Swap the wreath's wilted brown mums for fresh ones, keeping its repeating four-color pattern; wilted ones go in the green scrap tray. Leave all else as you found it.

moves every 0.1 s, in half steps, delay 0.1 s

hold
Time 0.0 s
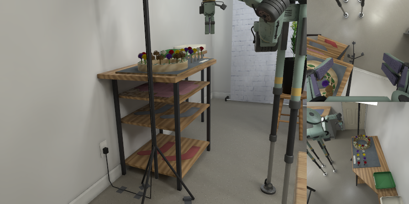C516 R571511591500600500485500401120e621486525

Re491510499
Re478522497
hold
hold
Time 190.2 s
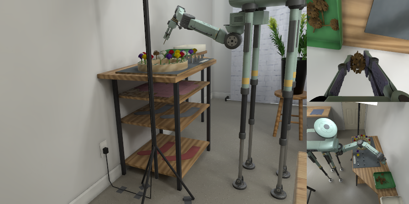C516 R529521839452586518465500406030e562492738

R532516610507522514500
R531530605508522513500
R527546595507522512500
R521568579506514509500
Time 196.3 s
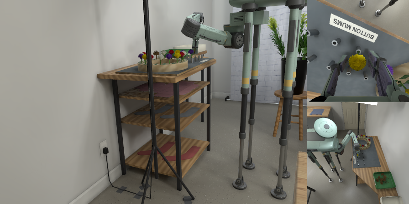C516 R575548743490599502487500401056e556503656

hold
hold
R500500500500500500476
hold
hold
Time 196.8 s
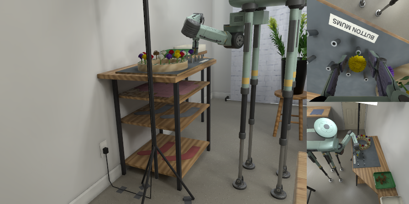C516 R575548743490599502487500401056e556504656

hold
hold
hold
hold
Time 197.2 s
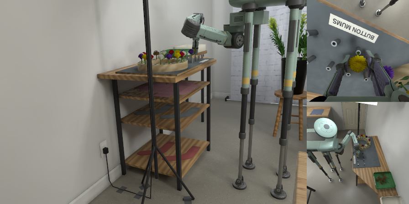C516 R575548743490599502487500401038e556504656

R500500500500500500493
R500488500
R500468500
R500442500e509468504
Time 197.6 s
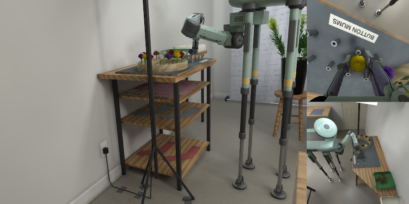C516 R575547743490599502487500401033e557503656

R499416502e513454509
R500402500500500500490
R500398500500500500490
R500412500
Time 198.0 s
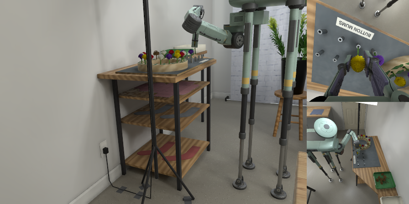C516 R575532743489599502487501401032e559496658

R500434500498500499510
R500460500
R500484500
R499498502500500500495
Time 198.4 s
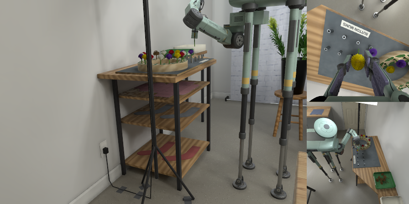C516 R575518743490599501487500401037e560489660

hold
hold
R500500500
hold
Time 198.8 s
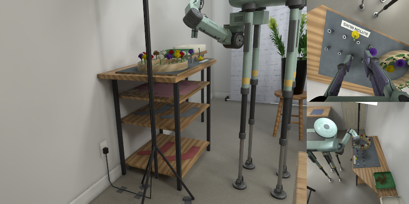C516 R575517743490599501487500401032e560489660

hold
hold
hold
hold
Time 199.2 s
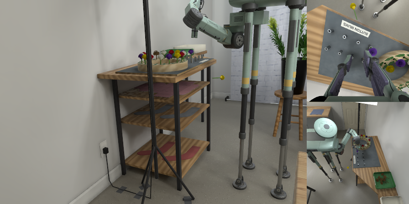C516 R575517743490599501487500401032e560489660

hold
hold
hold
hold
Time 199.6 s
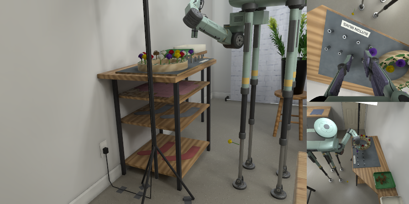C516 R575517743490599501487500401032e560489660

hold
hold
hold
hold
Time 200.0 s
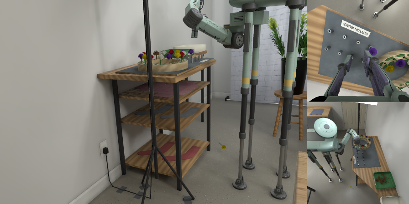C516 R575517743490599501487500401032e560489660

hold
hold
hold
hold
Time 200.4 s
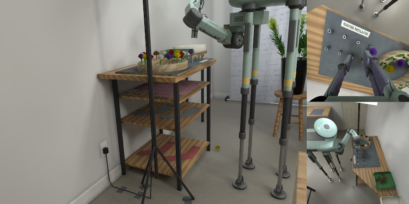C516 R575517743490599501487500401032e560489660

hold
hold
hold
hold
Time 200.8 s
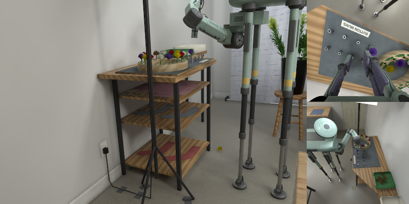C516 R575517743490599501487500401032e560489660

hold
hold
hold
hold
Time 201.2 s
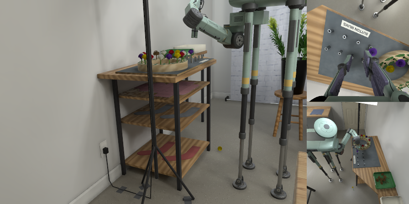C516 R575517743490599501487500401032e560489660

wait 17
B499500497
B495501490
B491503479
B486504469
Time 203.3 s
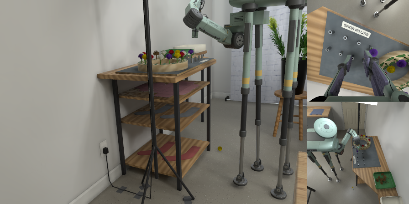C516 R577517744490600501485500401032e561489661

B482505459
B478506450
B475508443
B472509436
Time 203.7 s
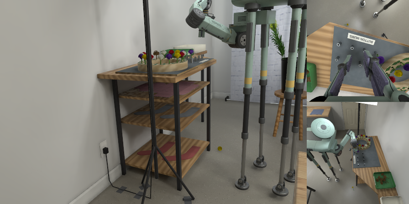C516 R593517750490599503473500404032e566489669

B470510429
B468511424
B466512419
B464512417
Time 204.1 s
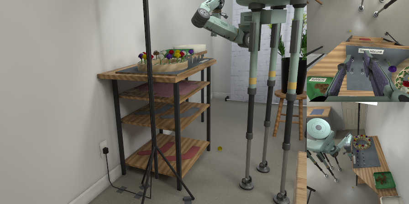C516 R619517756491599504454500411032e576489682

B464512416
B464512416
B465512417
B466511421
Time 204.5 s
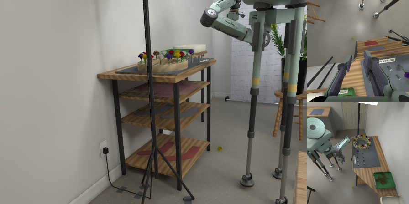C516 R651517756492599507435500424032e592489694

B467511424
B470510432
B473509436
B476507444
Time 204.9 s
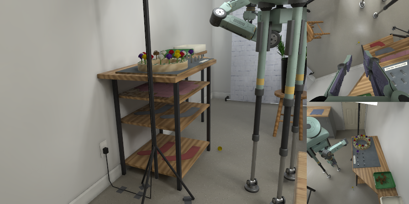C516 R679517749494599508420500440032e608489701

B480506452
B483505460
B487504471
B491502481
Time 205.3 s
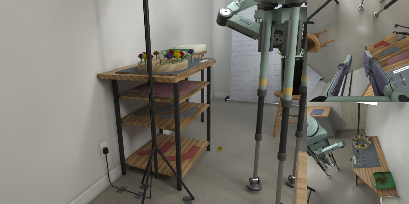C516 R695517743495599509413500451032e620489705

B496501491
hold
hold
hold
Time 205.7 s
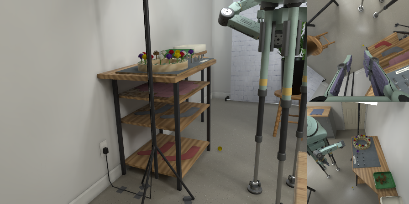C516 R698517741495599509412500453032e622489705

hold
hold
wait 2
R500504500
R500512500e500512500
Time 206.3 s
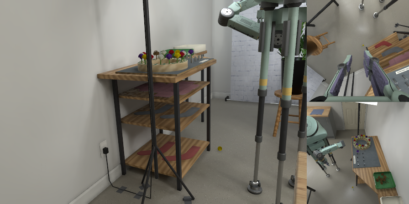C516 R698517741495599509412500453032e622489705

R500520500e500520500
R500526500e500528500
R500530500e500532500
R500540500e500540500
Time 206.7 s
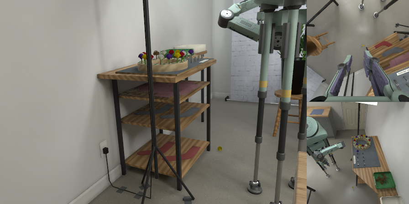C516 R698521741495599509412500453032e622493705

R500546500e500544500
R500550500e498546499
R500554500e497548501
R500548500e499546502
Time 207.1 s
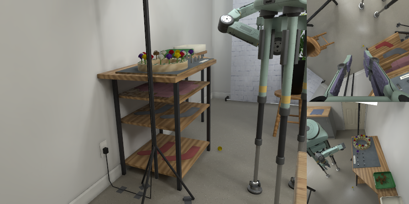C516 R698530741495599509412500453032e622501705

R500542500e500542500
R500540500e501542498
R500544500e500544500
R500542500e500544500
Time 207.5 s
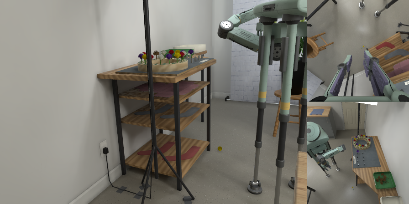C516 R698540741495599509412500453032e622510705

R500544500e500544500
R500544500e500544500
R500544500e500544500
R500542500e500542500
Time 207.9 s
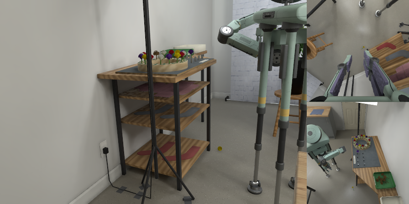C516 R698549741495599509412500453032e622520705

R500540500e500542500
R500544500e500544500
R500544500e500544500
R500544500e500544500
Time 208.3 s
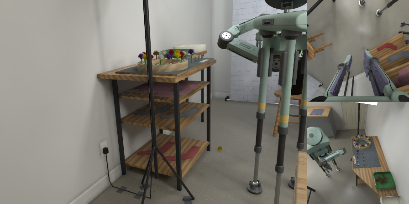C516 R698557741495599509412500453032e622528705

R500542500e500542500
R500542500e500542500
R500540500e500542500
R500544500e500544500
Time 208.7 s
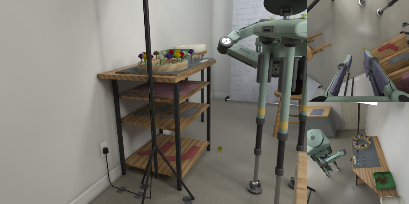C516 R698566741495599509412500453032e622537705

R500546500e500544500
R500544500e500542500
R500542500e500542500
R500540500e500542500
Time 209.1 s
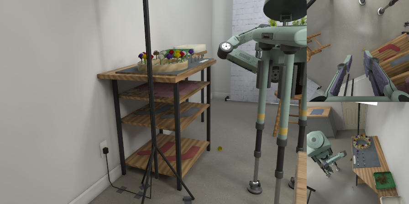C516 R698575741495599509412500453032e622546705

R500538500e500540500
R500540500e500540500
R500544500e500542500
R500542500e500542500
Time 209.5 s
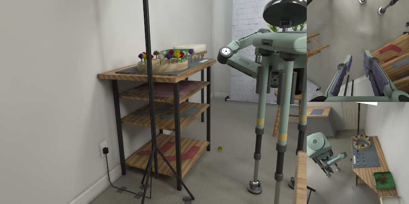C516 R698583741495599509412500453032e622554705

R500542500e500542500
R500538500e500540500
R500540500e500542500
R500542500e500544500
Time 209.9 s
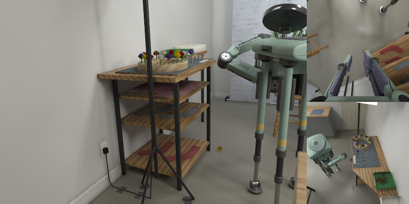C516 R698592741495599509412500453032e622563705

R500544500e500544500
R500544500e500542500
R500542500e500542500
R500542500e500542500
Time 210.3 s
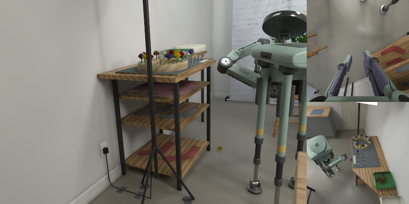C516 R698601741495599509412500453032e622572705

R500542500e500542500
R500542500e500542500
R500536500e501540498
R500530500e503538499
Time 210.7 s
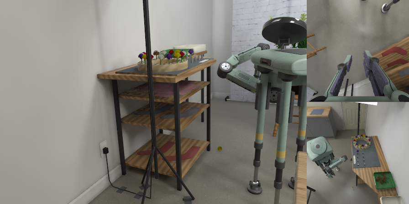C516 R698609741495599509412500453032e622580705

R500524500e503530499
R500516500e502518501
R500510500
hold
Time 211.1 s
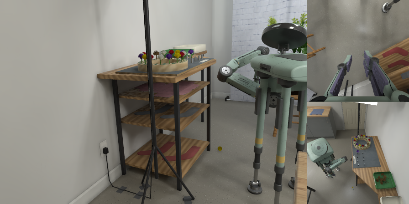C516 R698614741495599509412500453032e622586705

hold
hold
hold
Re499486483
Re502468465
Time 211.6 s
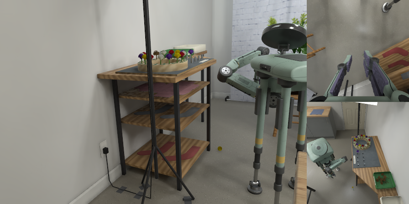C516 R698615741495599509412500453032e622587705

R500500500500500500524e505458457
R494512506498494499500e500482476
R486532514498484499500e491508492
R477554523497472498500
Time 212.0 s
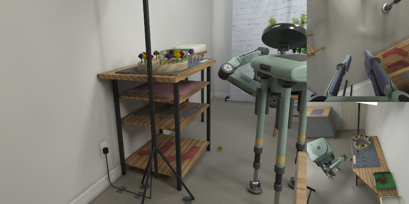C516 R697616742495600508413500450040e623581699

R473568530497464498500
R468576534496460495500
R468574534498460496500
R465576534498460496500
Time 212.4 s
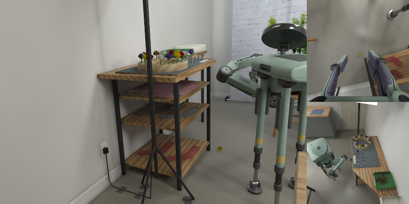C516 R691630748496600504428500430056e620585698

R468574534498460496500
R467576535498460496500e489520495
R467576535498460496500e491518496
R465576534498460496500
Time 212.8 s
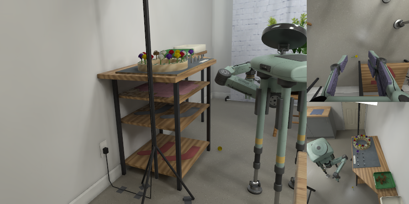C516 R685646755498600501451500413056e617590697

R468574534499460494500
R468574534501460496500
R468576534501460496500
R467576535501460496500
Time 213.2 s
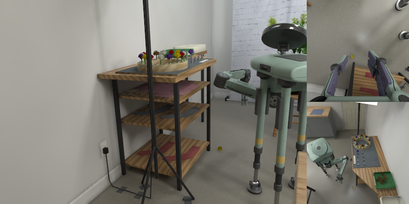C516 R678661762501600499478500403056e615596697

R469574535501462496500e493532507
R469574535502460494500e492532504
R467576535502460494500e492536504
R465576534502460494500e494538506
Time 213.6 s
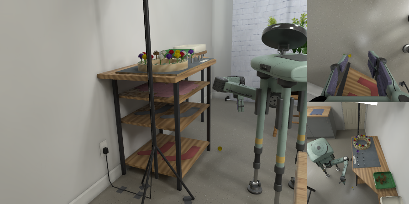C516 R672677770506600500506500400056e613603699

R468576534502460497500e494540506
R468574534503460495500e496542507
R468576534503460495500
R464578532503460495500
